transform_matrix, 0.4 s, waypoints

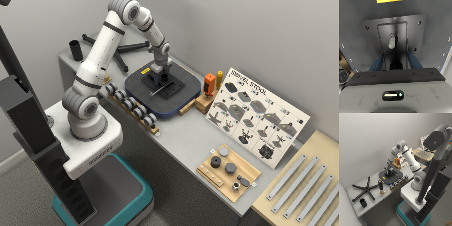R 551 57 768, -1 0 -100, 100 1 -1, 66. Base. Camera -239 -814 1965, 43 44 -79, 72 -70 0
matrix: -0.013 1.000 -0.007 0.551 1.000 0.013 0.003 0.057 0.003 -0.007 -1.000 0.768; gripper: 0.066
base: 0.000 0.000 0.000

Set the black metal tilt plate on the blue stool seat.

matrix: -0.012 1.000 -0.008 0.550 1.000 0.012 0.004 0.056 0.004 -0.008 -1.000 0.763; gripper: 0.056
